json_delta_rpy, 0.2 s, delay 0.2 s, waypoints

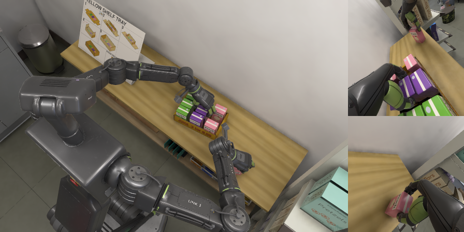R 428 -415 891, 0 0 -100, 52 -85 0, 51, tips 15 13 124, 24 78 125, 6 78 125, -10 40 59, -21 40 54. L 538 -140 891, 2 1 -100, -18 98 1, 50, tips 14 -11 124, 23 -76 125, 6 -76 125, -10 -42 56, -22 -41 51. Base. Camera -63 -482 2116, 36 31 -88, 64 -77 -1

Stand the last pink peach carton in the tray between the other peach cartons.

{"right": {"position": {"x": -0.2, "y": -0.3, "z": 12.5}, "rotation": {"roll": -0.1, "pitch": 0.0, "yaw": -0.5}, "grip": 0.38, "thumb": {"thumb_x": 1.0, "thumb_y": 12.3, "thumb_z": -1.8}, "index": {"index_x": -1.1, "index_y": -5.9, "index_z": -0.6}, "middle": {"middle_x": -0.2, "middle_y": -6.1, "middle_z": -1.0}, "ring": {"ring_x": -1.0, "ring_y": 1.7, "ring_z": -3.4}, "little": {"little_x": -0.2, "little_y": 1.7, "little_z": -3.1}}, "left": {"position": {"x": 0.0, "y": 0.6, "z": -1.4}, "grip": 0.38, "thumb": {"thumb_x": 1.0, "thumb_y": 0.0, "thumb_z": 0.0}, "index": {"index_x": 0.0, "index_y": 1.0, "index_z": 0.0}, "middle": {"middle_x": 0.0, "middle_y": 1.0, "middle_z": 0.0}, "ring": {"ring_x": -0.1, "ring_y": 0.2, "ring_z": 0.3}, "little": {"little_x": 0.9, "little_y": 0.8, "little_z": 1.2}}, "base": {"forward": 0.0, "left": 0.6, "turn_left": 0.0}}
